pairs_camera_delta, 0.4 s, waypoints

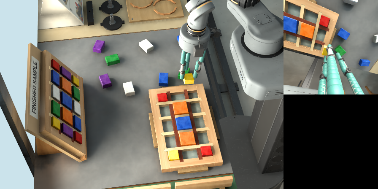R 168 -81 1646, -5 65 75, -93 -30 20, 40. Base. Camera 1351, -2 -60 -80

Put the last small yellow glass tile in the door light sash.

position x=+18 y=+39 z=-17 rotation rx=-1.4 ry=+1.2 rz=+1.4 grip=-6 | base forward=+0 left=+0 turn_left=+0.0
